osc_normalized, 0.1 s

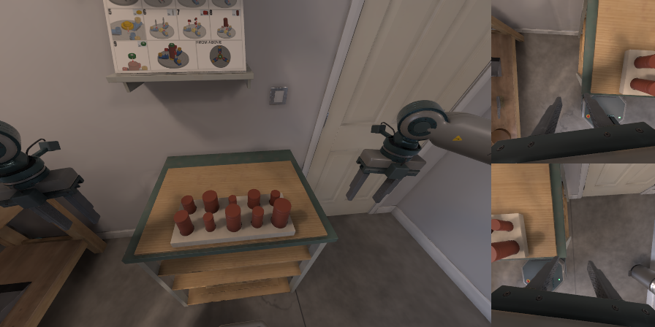R 431 -416 184, 0 1 -100, -20 -98 -1, 71. L 434 420 183, 0 0 -100, 19 -98 0, 56. Base. Camera 138 -10 595, 77 -8 -64, -10 -99 0

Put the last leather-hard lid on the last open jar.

[0.000, 0.000, 0.000, 0.000, 0.000, 0.000, -0.11, 0.000, 0.000, 0.000, 0.000, 0.000, 0.000, 0.12, 0.000, 0.000, 0.000]
